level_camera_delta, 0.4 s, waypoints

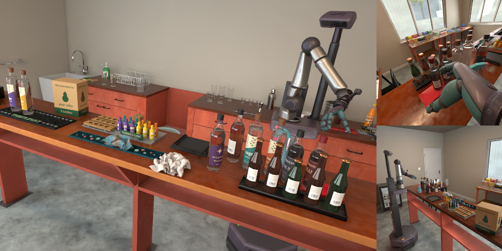R 756 401 1178, 6 70 -71, -98 -9 -18, 96, tips 15 -11 123, 21 105 124, 4 105 125, -13 106 122, -28 102 103. Base. Camera 674, 3 35 93, 100 -9 0

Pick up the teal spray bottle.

R490501507495508499500t500500500m500500500l500502500 B500500500
